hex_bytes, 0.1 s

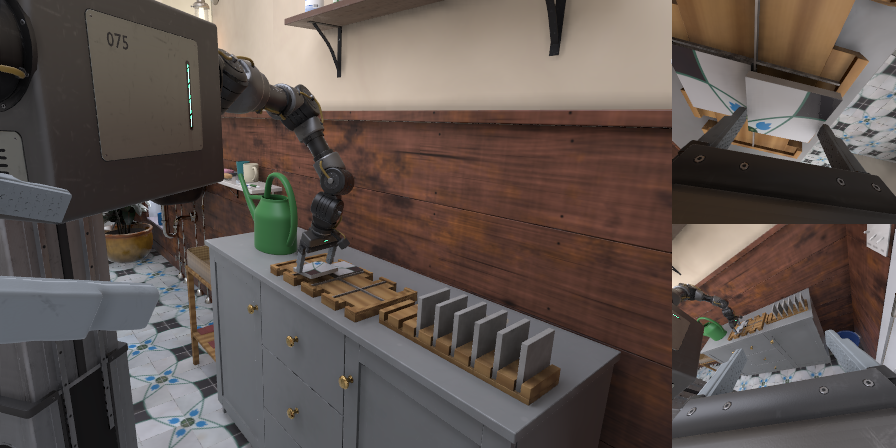R -138 70 221, 57 34 75, 71 26 -66, 110. L -58 439 1247, -18 93 32, -80 5 -60, 99. Base. Camera 505, 0 24 97, 100 -2 0

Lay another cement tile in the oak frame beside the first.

80080080080080080000080A8008188088107DD2FC800800800
